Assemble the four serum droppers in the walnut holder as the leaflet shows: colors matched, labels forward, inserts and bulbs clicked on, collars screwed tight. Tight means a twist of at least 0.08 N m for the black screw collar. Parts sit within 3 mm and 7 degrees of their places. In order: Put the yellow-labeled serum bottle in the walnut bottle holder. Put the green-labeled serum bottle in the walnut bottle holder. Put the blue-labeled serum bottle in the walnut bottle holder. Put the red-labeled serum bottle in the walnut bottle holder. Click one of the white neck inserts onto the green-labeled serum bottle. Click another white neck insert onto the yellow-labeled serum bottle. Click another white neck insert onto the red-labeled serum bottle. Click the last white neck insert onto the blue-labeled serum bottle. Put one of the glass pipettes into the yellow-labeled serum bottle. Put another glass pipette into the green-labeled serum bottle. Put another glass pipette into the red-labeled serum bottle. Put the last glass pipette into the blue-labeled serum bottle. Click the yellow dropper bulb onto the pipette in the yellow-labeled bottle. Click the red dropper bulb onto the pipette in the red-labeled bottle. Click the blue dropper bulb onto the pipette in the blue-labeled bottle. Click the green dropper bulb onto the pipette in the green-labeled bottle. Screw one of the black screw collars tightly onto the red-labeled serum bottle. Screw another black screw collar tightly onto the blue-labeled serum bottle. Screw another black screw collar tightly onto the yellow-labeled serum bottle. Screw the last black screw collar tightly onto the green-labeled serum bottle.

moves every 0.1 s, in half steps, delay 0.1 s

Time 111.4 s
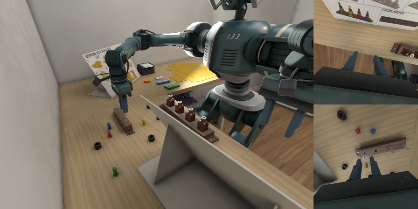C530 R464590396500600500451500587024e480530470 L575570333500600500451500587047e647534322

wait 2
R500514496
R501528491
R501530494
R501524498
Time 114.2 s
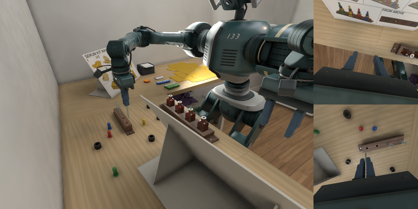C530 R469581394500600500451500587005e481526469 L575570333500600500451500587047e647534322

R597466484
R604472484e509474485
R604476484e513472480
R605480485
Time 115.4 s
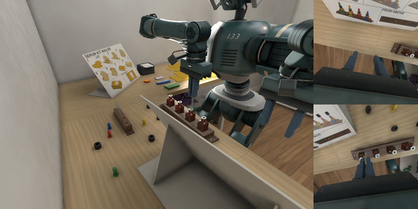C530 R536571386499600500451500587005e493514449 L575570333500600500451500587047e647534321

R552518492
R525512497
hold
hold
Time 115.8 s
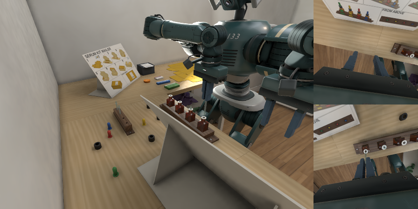C530 R546574384500600500451500587005e497515442 L575570333500600500451500587047e647534321

hold
hold
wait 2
R498514499
R498528499
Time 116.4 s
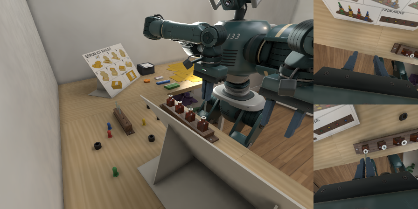C530 R545574384500600500451500587005e497515442 L575570333500600500451500587047e647534322

R498538499e500510496
R501544498
R500546500
R500546500
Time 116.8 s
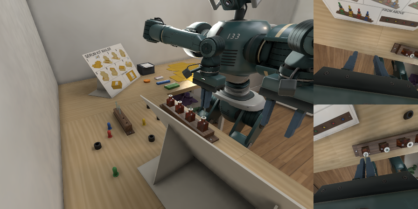C530 R545583384500600500451500587005e497517442 L575570333500600500451500587047e647534322

R500542500
R500538500
R500528500
R500518500
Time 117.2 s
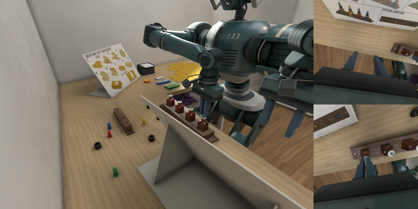C530 R545592384500600500451500587005e497522441 L575570333500600500451500587047e647534322

R500508500
hold
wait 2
R500500500500500500513
hold
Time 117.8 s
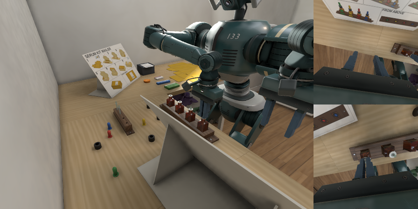C530 R545593384500600500451500587005e497523440 L575570333500600500451500587047e647534322

hold
hold
hold
hold
R500482500500500500506
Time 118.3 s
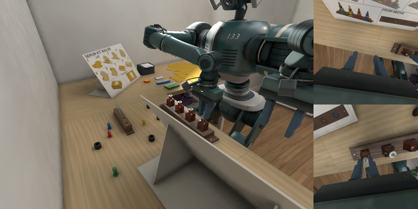C530 R545593384500600500451500587018e497523440 L575570333500600500451500587047e647534322

R497464501
R482460506
R466466514
R437472522
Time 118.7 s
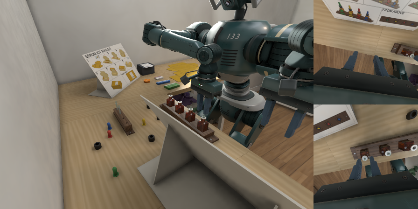C530 R543587385500600500451500587024e496521442 L575570332500600500451500587047e647534322

R416478530
R405484533
R404490535
R402494536
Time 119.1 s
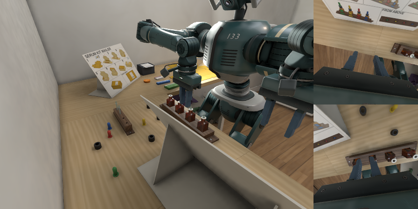C530 R524582391500600499451501587024e488519455 L575570333500600500451500587047e647534322

R401498535
R401500535
R401500535
R401502535e486504553
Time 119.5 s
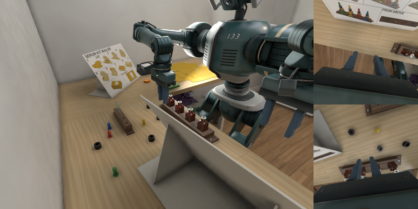C530 R503582399500600500451501587024e482521469 L575570333500600500451500587047e647534322

R402506536e489504548
R402508536e492506544
R404510535
R402512533
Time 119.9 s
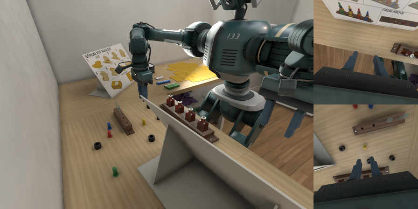C530 R482583406500600500451501587024e479522481 L575570333500600500451500587047e647534322

R404516535502500501500
R406522534
R413526531
R432526526
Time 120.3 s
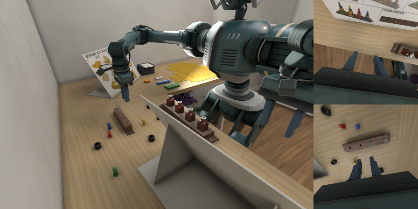C530 R461587413500600500451500587024e478526486 L575570333500600500451500587047e647534322

R455520517
R479510508
R493502500
hold
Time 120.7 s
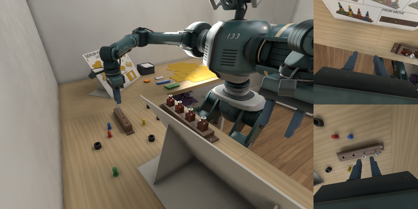C530 R453590416500600500451500587024e478528487 L575570333500600500451500587047e647534322

hold
hold
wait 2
R503514495
R504530490
